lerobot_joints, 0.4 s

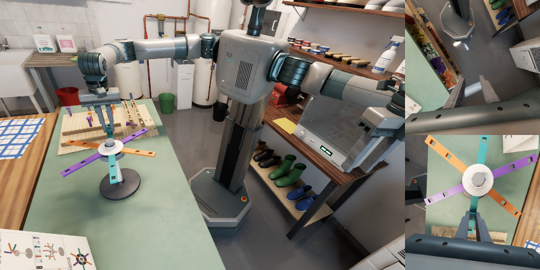R joints 84 35 -79 86 84 -97 164, 682 -219 1122, 0 0 -100, 91 -41 0, 17. L joints 104 93 -77 119 -77 115 -106, 362 553 1272, -1 0 -100, -70 71 1, 44. Torso joints 863. Base. Camera 912 448 1595, -63 -49 -60, -67 74 10
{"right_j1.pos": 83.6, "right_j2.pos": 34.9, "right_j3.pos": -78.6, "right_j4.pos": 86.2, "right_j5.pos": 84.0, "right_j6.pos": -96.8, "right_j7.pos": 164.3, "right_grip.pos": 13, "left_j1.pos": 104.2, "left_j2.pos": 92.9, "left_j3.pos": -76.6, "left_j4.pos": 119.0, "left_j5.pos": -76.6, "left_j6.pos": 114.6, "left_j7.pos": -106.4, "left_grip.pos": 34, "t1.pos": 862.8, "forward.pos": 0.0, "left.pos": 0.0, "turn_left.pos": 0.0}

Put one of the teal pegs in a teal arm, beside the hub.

{"right_j1.pos": 83.0, "right_j2.pos": 34.9, "right_j3.pos": -78.8, "right_j4.pos": 86.1, "right_j5.pos": 83.6, "right_j6.pos": -96.4, "right_j7.pos": 164.3, "right_grip.pos": 7, "left_j1.pos": 104.2, "left_j2.pos": 92.9, "left_j3.pos": -76.6, "left_j4.pos": 119.0, "left_j5.pos": -76.6, "left_j6.pos": 114.7, "left_j7.pos": -106.3, "left_grip.pos": 34, "t1.pos": 862.8, "forward.pos": 0.0, "left.pos": -0.1, "turn_left.pos": 0.0}
